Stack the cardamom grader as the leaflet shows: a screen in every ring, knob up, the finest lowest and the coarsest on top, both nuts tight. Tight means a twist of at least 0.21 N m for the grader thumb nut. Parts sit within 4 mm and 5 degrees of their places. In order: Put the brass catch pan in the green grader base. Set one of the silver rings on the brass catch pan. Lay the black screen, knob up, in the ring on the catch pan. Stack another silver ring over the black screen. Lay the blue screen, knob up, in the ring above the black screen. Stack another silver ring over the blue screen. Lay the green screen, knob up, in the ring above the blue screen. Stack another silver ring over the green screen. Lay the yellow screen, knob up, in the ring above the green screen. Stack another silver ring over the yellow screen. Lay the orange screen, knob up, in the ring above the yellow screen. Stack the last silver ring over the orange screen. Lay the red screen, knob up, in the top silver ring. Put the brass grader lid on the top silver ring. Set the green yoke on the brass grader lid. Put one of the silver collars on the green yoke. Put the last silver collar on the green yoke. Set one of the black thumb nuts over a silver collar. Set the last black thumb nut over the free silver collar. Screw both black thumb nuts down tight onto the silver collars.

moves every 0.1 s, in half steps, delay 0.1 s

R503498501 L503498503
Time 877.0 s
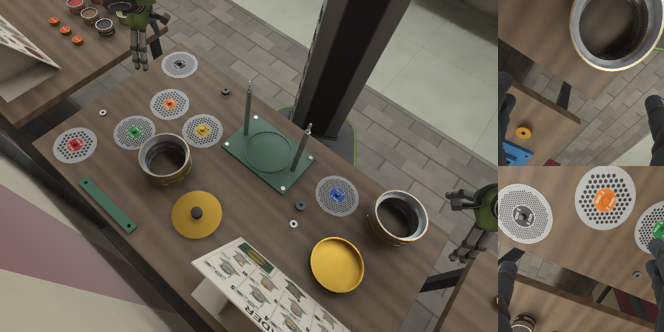C563 R438668431500600500482500402126t500425646i512574647m488574647e518605438 L628668298500600500518500598126t500575645i512426647m488426647e640582360

R507496497500490500500 L508500503500510500500
R513494488500476500500 L515502505500524500500
R522490476500464500500 L526504505500538500500
R529486466500456500500 L535504507500546500500
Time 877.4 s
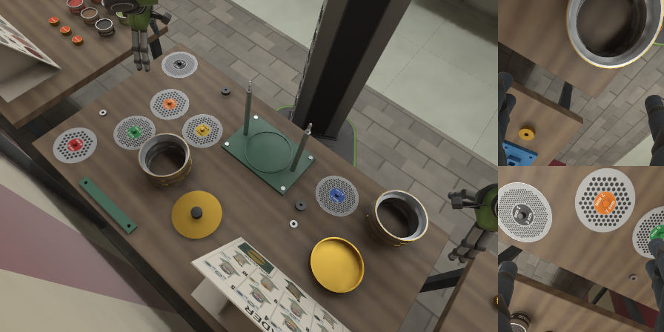C563 R439668430500600500489500401126t500425646i512574647m488574647e519605438 L629668298500600500526500597126t500575645i512426647m488426647e640582360

R536482457500452500500 L544506508500548500500
R542480450500450500500 L551506509500550500500
R546478444498450501500 L556508509500550500500
R549478441498450501500 L558508511500550500500
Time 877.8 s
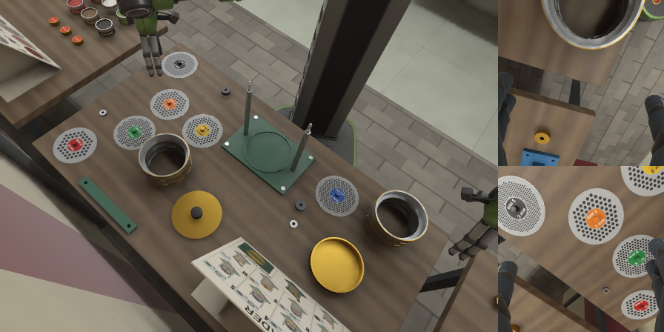C563 R445665422500600500516500401126t500425646i512574647m488574647e526607439 L636669299500600500551500586126t500575645i512426647m488426647e641585364

R552478437498450501500 L561510512500550500500
R553476435500450500500 L561510512500550500500
R553476435500450500500 L561510512499550498500
R551476436500450500500 L558508511499550498500
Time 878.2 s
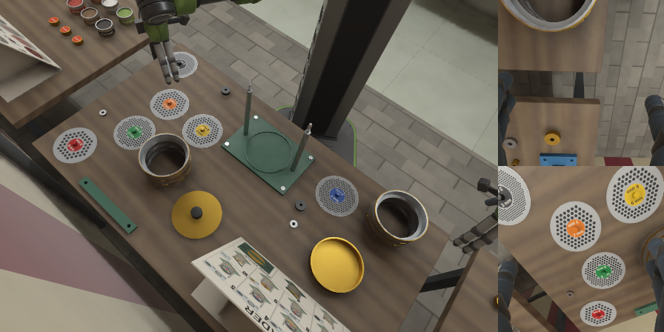C563 R452662413500600500540500408126t500425646i512574647m488574647e534608440 L645671300499600500571500571126t500575645i512426647m488426647e644590370

R550478438500450500500 L556508509499550498500
R548478439497450499500 L549508510500550500500
R546480444497450499500 L542506509500550500500
R541482448497450499500 L535506507500550500500
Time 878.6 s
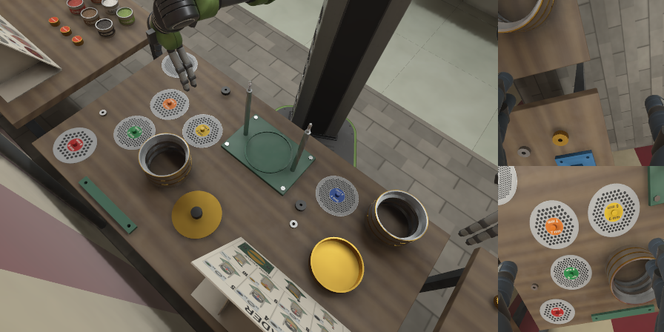C563 R461658401500600500567500426126t500425646i512574647m488574647e539609442 L655673301499600500589500545126t500575645i512426647m488426647e647595376

R536484457500450500500 L526502506499540498500
R529486464500452500500
R521490476500462500500 L508500503
hold
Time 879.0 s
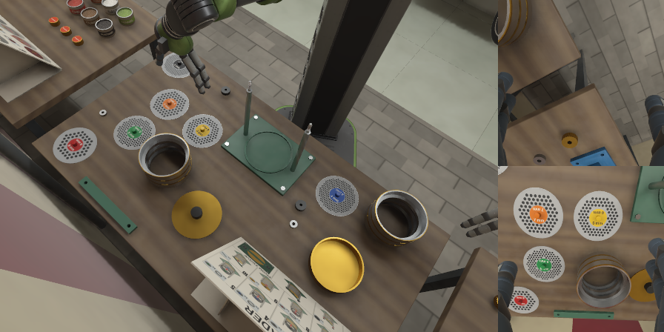C563 R467656394500600500585500447126t500425646i512574647m488574647e543609445 L659673302500600501597500526126t500575645i512426647m488426647e649598381

R505498496
R502498499
hold
hold
hold
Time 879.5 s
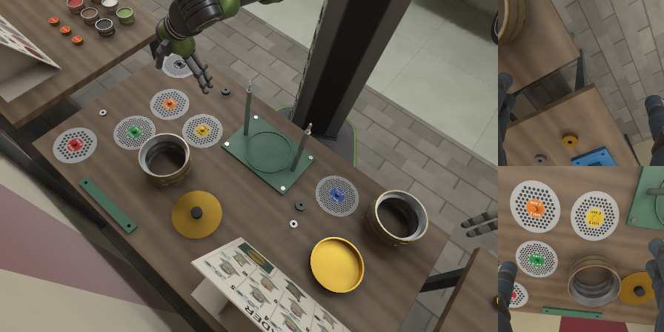C563 R468655393500600500588500453126t500425646i512574647m488574647e544609446 L659674302500600500597500525126t500575645i512426647m488426647e649598382

hold
R502498504 L499498503
hold
hold
L502498504
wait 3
B500499500
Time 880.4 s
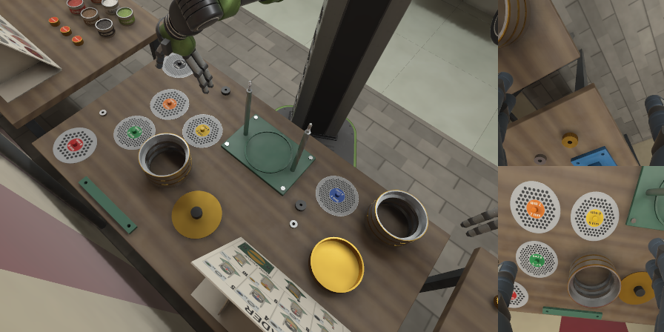C563 R468655393500600500588500453126t500425646i512574647m488574647e544609446 L659674302500600500597500525126t500575645i512426647m488426647e649598382

B503493497
B508483492
B514471486
R489506500 L488496498500500500500 B519460482
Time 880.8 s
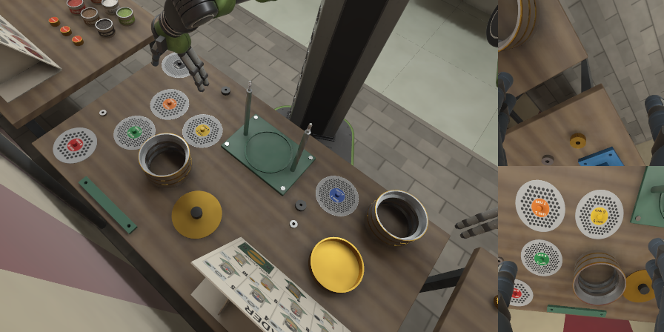C563 R463654394499600500587501451126t500425646i512574647m488574647e540609446 L653674300500600500597500524126t500575645i512426647m488426647e644598380

B522452478
B525447476
L499498503 B526444474
B526443474
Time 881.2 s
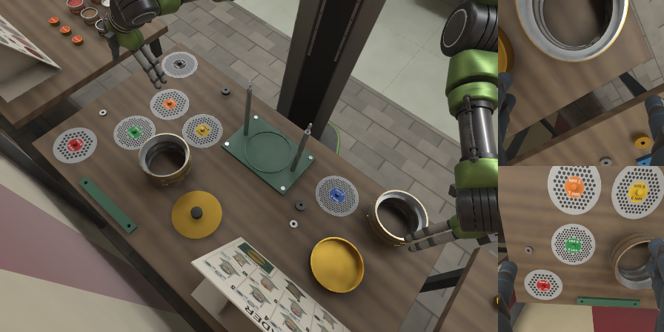C563 R434656398500600500584500445126t500425646i512574647m488574647e518609444 L617673291500600500599500517126t500575645i512426647m488426647e618598372

B524445475
B522450477
B520457479
B516465483
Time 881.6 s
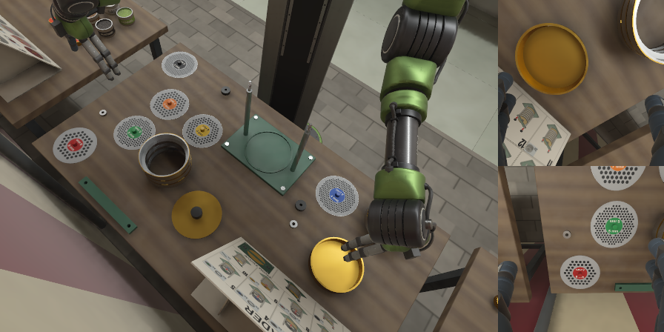C563 R405656405500600500580500439126t500425646i512574647m488574647e492609445 L579673285500600500600500510126t500575645i512426647m488426647e586598366

B512475488
B506487494
hold
hold
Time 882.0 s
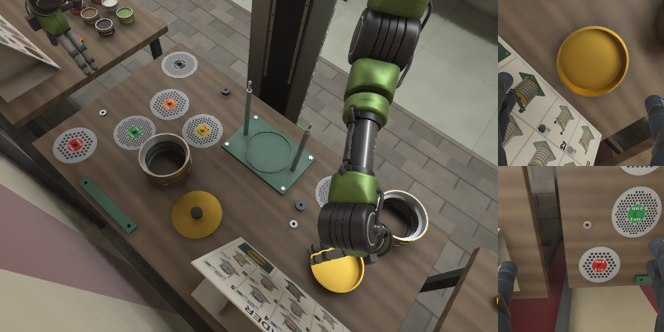C563 R394656408501600500578500437126t500425646i512574647m488574647e479609446 L564673283500600500600500506126t500575645i512426647m488426647e570598363

hold
hold
hold
hold
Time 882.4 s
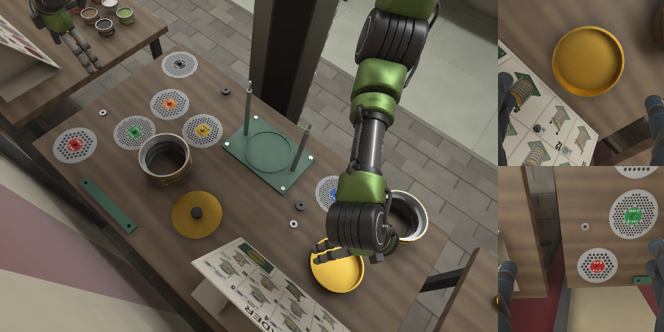C563 R396655408500600500578500437126t500425646i512574647m488574647e480609446 L566674283499600500600500507126t500575645i512426647m488426647e571598363

hold
hold
hold
hold
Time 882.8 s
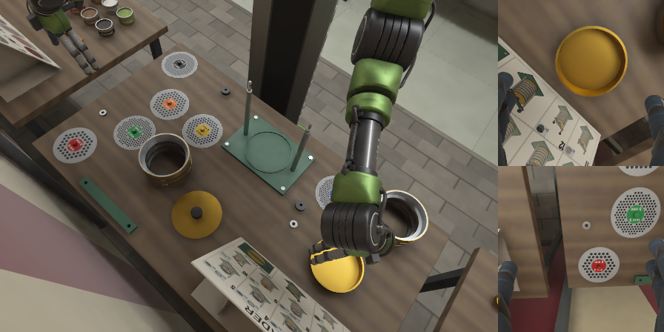C563 R394656408500600500578500437126t500425646i512574647m488574647e479609446 L565673283500600500600500506126t500575645i512426647m488426647e570598363

hold
hold
hold
L501500502
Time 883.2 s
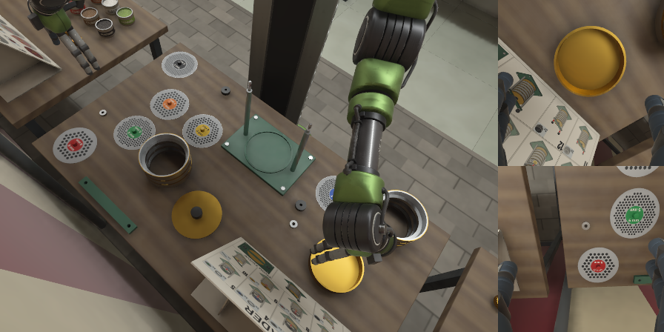C563 R395655408500600500578500437126t500425646i512574647m488574647e479609446 L565674283500600500600500506126t500575645i512426647m488426647e570598363

R501508502e499510498 L501508502e499508498
R503524503e499526498 L502524504e499524498
R503544503e500542500 L502544504e498540496
R501558502e500552500 L501558502e498548494
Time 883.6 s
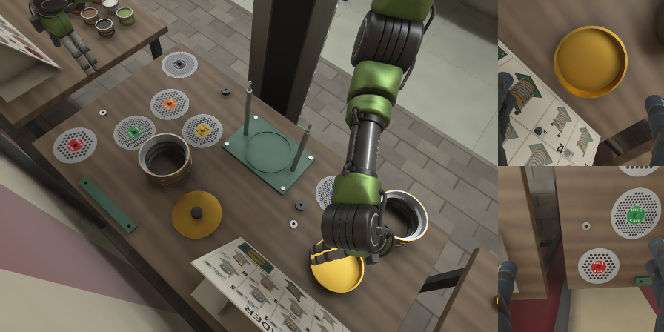C563 R395658408500600500578500437126t500425646i512574647m488574647e479610446 L565676283500600500600500506126t500575645i512426647m488426647e570599363

R500562500e499554498 L500562500e498552494
R500560500e497556499 L500558500e498552496
R501552502e497556499 L501550502e499554498
R501536502e497550499 L503536501e501550502
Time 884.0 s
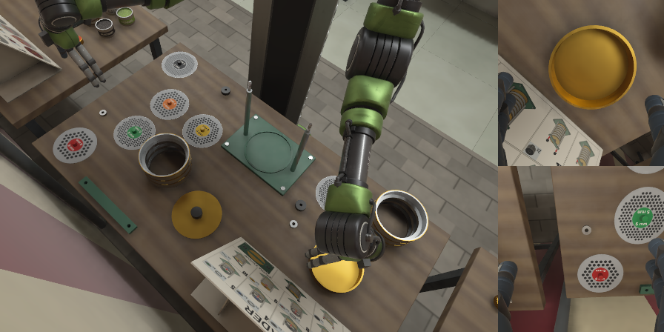C563 R395668408500600500578500437126t500425646i512574647m488574647e479619446 L565686283500600500600500506126t500575645i512426647m488426647e570608363

hold
hold
L501500502
hold
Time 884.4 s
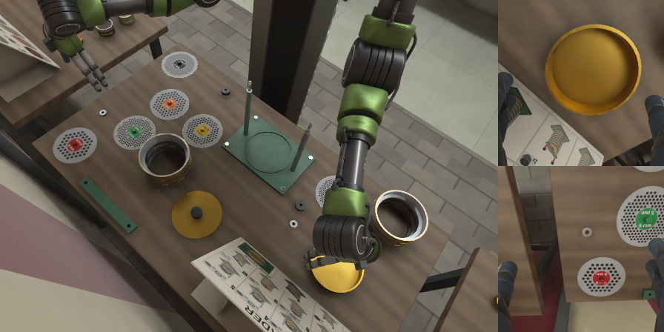C563 R395671408500600500578500437126t500425646i512574647m488574647e479625446 L565689283500600500600500507126t500575645i512426647m488426647e570614363

hold
Lt500501500i500499500m500499500
Lt500508496i500492496m500492496
Lt500518489i500482490m500482490
Lt500523484i500476485m500476485
Lt500520485i500479485m500479485
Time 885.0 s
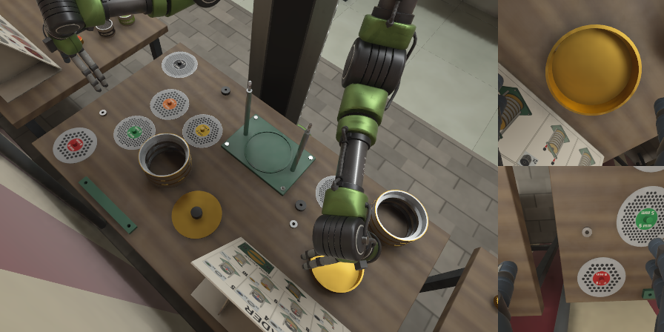C563 R395671408500600500578500437126t500425646i512574647m488574647e479625446 L565689283500600500600500506126t500587639i512414641m488414641e570614363

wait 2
Li500498498m500498498
hold
Rt500498499i500502499m500502499
Rt500492496i500508496m500508496
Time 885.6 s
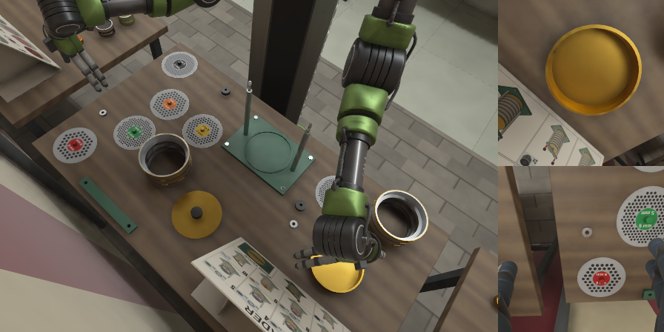C563 R395671408500600500578500437126t500425646i512574647m488574647e479625446 L565690283500600500600500506126t500602627i512399629m488399629e570614363

Rt500482490i500518490m500518490
Rt500477484i500524485m500524485
Rt500480485i500521485m500521485
Ri500513490m500513490
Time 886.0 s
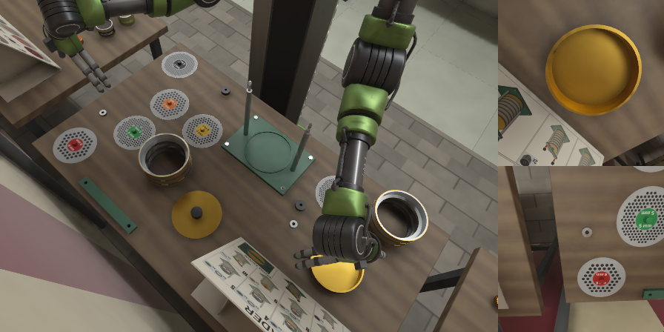C563 R395671408500600500578500437126t500405634i512593636m488593636e479625446 L565690283500600500600500506126t500602627i512399629m488399629e570614363

hold
hold
hold
R515502489500492500500t500506504i500494504m500494504 L505508502500510500500t500494504i500506504m500506504
R531506476500484500500t500510507i500489506m500489506 L510516503500520500500t500490507i500510506m500510506
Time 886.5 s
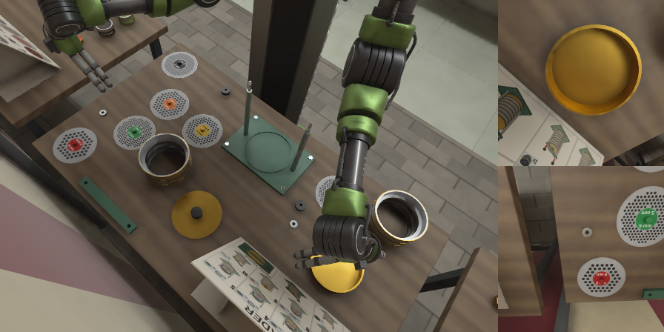C563 R395671408500600500578500437126t500398627i512602629m488602629e479625446 L565690283500600500600500506126t500602627i512399630m488399630e570614363

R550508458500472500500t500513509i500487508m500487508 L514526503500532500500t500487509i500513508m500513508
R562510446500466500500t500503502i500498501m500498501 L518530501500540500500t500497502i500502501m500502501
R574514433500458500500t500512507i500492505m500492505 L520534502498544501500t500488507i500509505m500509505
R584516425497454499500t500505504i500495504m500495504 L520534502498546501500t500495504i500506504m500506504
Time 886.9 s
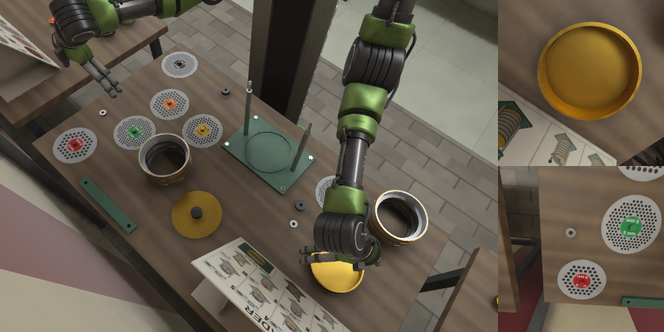C563 R403673401500600501586500450126t500408635i512592635m488592635e482625448 L567694283500600501599500488126t500592635i512409636m488409636e571615365

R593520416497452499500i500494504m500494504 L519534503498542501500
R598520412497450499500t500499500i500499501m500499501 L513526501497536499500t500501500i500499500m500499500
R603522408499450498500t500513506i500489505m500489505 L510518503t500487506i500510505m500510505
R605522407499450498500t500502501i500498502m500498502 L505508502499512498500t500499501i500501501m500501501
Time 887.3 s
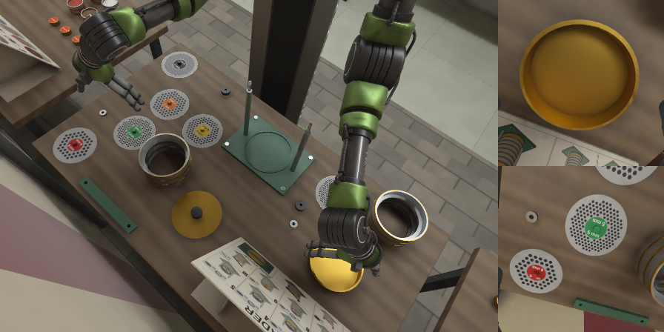C563 R418676387500600501597500475126t500414639i512586639m488586639e485625453 L570699283500600500594500466126t500586639i512414639m488414639e573617369

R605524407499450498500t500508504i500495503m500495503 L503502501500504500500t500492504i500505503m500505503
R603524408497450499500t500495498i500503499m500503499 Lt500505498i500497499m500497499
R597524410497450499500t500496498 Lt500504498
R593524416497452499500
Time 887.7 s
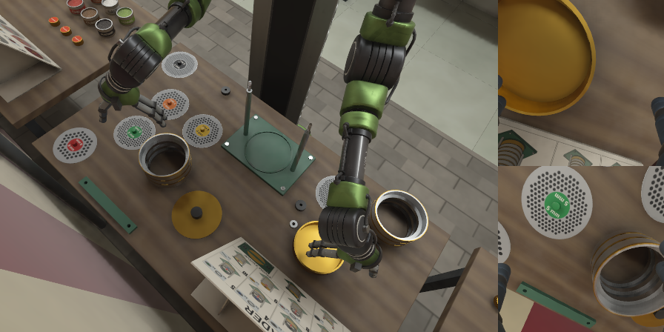C563 R434680372500600501600500503126t500418641i512582642m488582642e482625454 L570700283500600500593500463126t500582642i512418642m488418642e573618370

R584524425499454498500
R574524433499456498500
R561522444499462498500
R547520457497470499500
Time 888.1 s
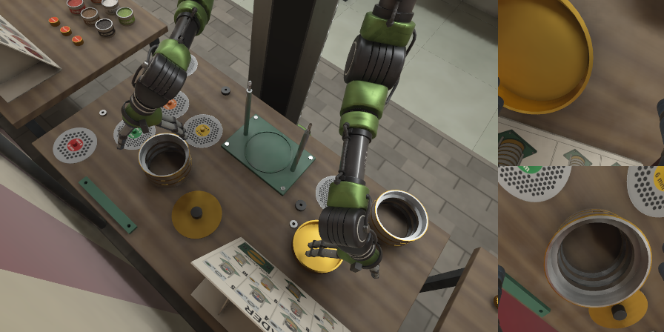C563 R447684361500600501597500526126t500415640i512584641m488584641e480625450 L571700283500600500593500463126t500585640i512416641m488416641e573618370

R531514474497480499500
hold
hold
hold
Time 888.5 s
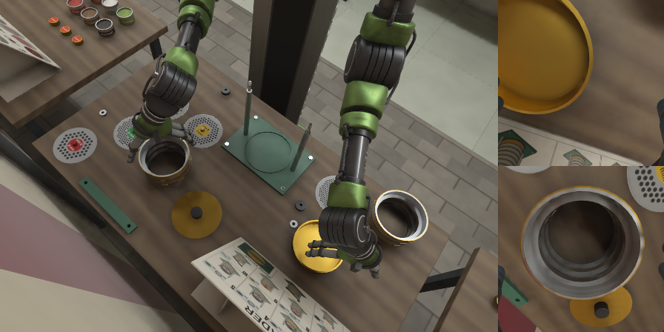C563 R453687355500600500592500540126t500415640i512584641m488584641e479625448 L571700283500600500593500463126t500585640i512416641m488416641e573618370

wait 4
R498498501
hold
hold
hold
